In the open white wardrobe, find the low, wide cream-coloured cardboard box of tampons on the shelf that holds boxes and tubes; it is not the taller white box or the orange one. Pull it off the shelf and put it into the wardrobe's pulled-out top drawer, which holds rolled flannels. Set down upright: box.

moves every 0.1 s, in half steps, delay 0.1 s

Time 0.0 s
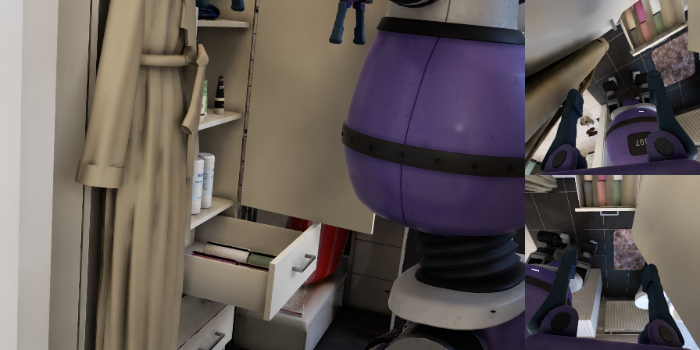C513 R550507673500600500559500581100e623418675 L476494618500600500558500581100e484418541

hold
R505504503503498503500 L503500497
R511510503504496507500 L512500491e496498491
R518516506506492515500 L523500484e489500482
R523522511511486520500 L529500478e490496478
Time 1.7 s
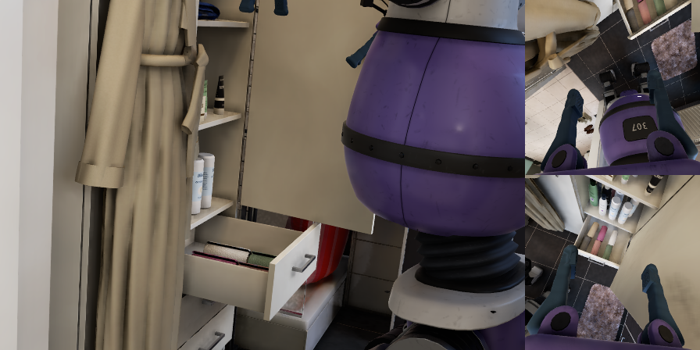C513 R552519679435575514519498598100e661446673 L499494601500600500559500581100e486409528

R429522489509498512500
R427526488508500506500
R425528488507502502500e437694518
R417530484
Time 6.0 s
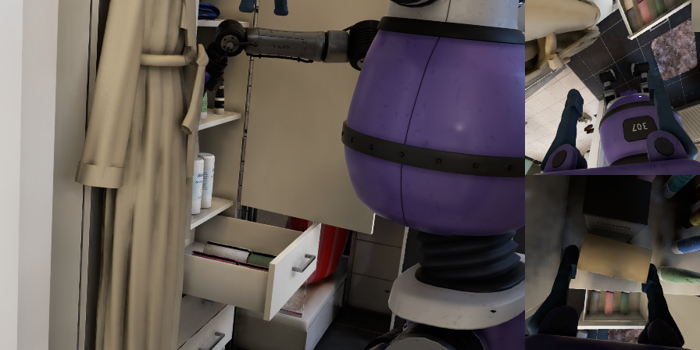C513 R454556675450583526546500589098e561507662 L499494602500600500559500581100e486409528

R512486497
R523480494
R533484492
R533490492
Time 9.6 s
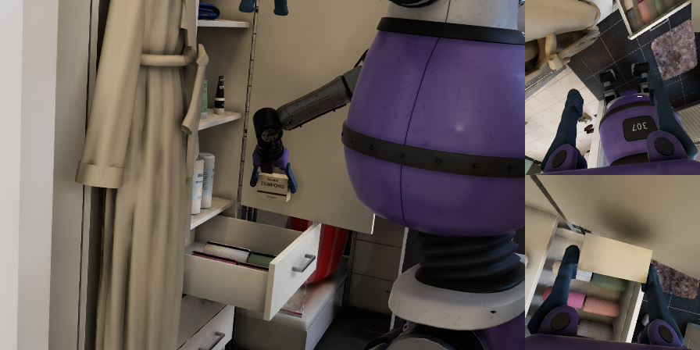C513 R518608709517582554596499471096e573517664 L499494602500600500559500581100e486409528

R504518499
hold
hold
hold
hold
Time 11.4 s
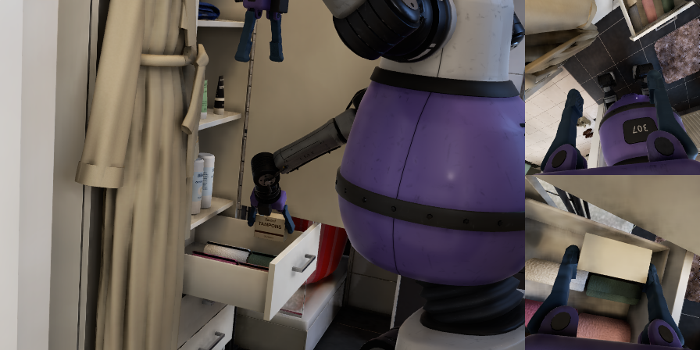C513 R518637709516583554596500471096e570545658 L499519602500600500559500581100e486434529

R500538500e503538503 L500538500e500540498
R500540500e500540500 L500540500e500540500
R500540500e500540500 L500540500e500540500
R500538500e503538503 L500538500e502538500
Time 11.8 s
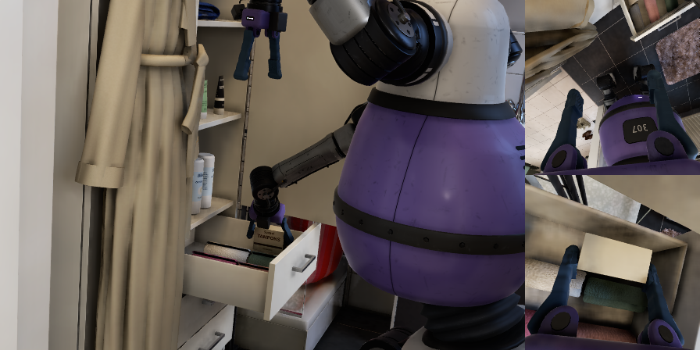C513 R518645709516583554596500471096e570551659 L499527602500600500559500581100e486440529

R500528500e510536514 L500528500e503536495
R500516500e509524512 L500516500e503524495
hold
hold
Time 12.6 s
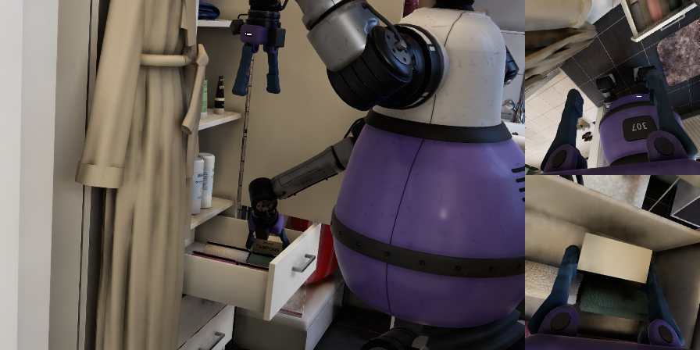C513 R518651709516583554596500471096e572559661 L499533602500600500559500581100e486448528

R500506500
R500510500
R500512498
R500512500
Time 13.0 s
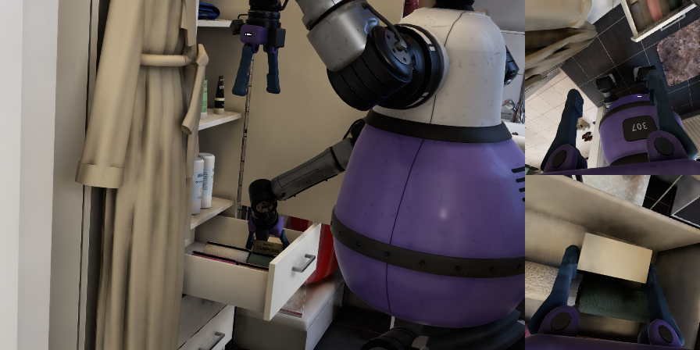C513 R518653709516583554596500471096e570559658 L499533602500600500559500581100e486448528

R500510500
R500510498
R500512500
R500500500
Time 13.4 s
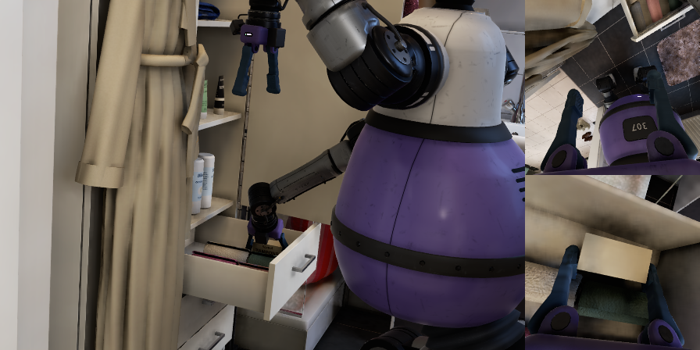C513 R518654709516582554596500471096e568560655 L499533601500600500559500581100e486448528

hold
hold
hold
hold
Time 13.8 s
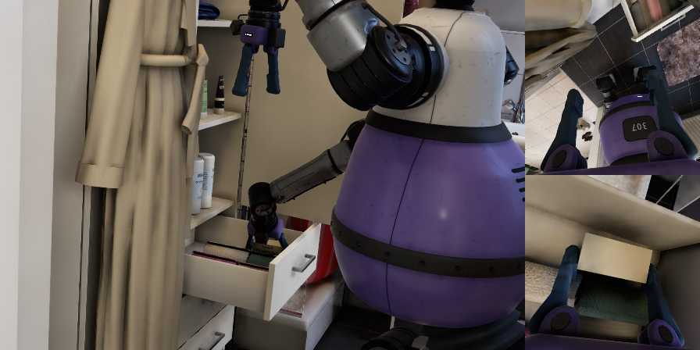C513 R518654709516583554596500471096e569560657 L499533602500600500559500581100e486448528

hold
R500500500500500500510
hold
hold
hold
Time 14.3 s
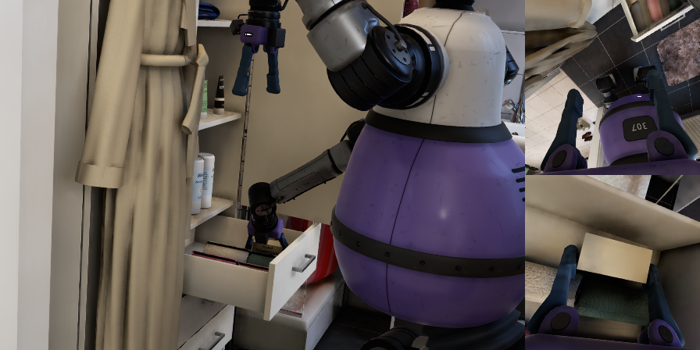C513 R518654709516583554596500471100e569560657 L499533602500600500559500581100e486448528

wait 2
R500488498
R499472494
R491454490
R483442484
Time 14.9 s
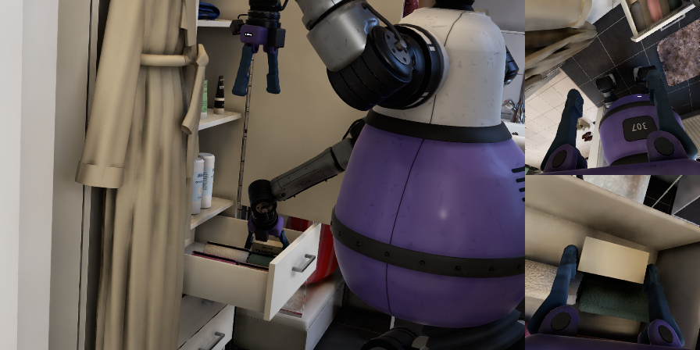C513 R518650708516582554596500471100e573557663 L499533602500600500559500581100e486448528

R476432479
R469426477
R465426476
R467432477
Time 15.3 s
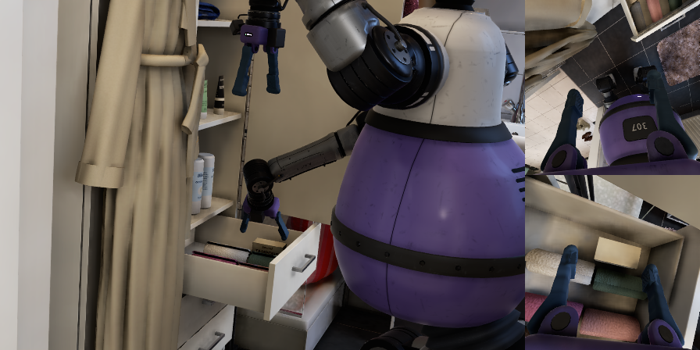C513 R513636704516582554596500472100e574552668 L499533602500600500559500581100e486448528

R475450484
R485468489
R492484494
hold
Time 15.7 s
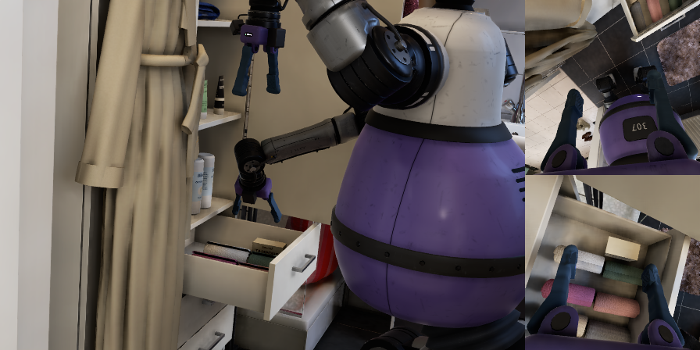C513 R507624700516583554596500472100e572547670 L499533602500600500559500581100e486448529

hold
hold
hold
hold
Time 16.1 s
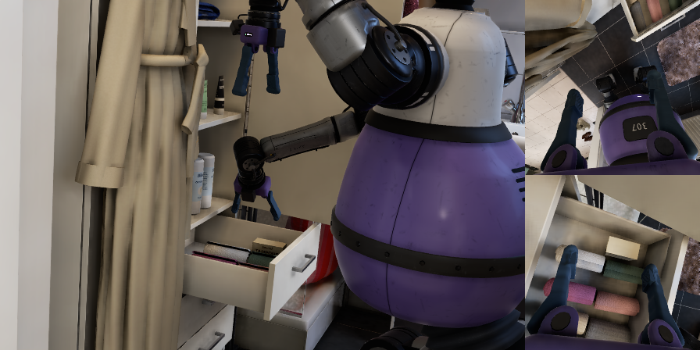C513 R507624700516583554596500471100e572547670 L499533602500600500559500581100e486448528

hold
hold
hold
hold
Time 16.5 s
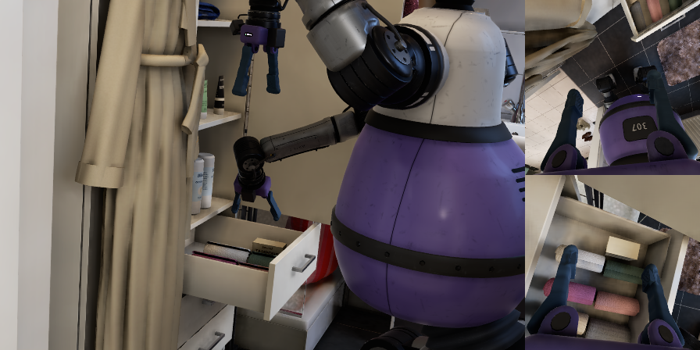C513 R507624700516583554596500471100e572547670 L499533602500600500559500581100e486448528

done
